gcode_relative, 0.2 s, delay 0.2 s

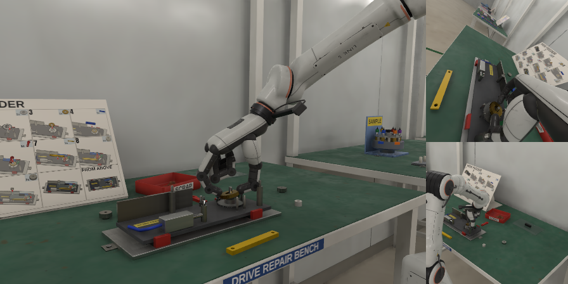R 428 433 45, -1 2 -100, 13 99 2, 16, tips 25 42 153, 24 96 157, 9 64 89, -14 61 79, -31 60 72. Camera -282 726 259, 94 -33 -12, -33 -94 0

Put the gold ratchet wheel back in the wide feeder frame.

G91 G1 X-0.1 Y-0.6 Z1.4 A-0.1 B0.1 C1.6 S2.0
M100 (thumb) -0.7 -5.1 2.8
M100 (index) -0.9 3.9 3.5
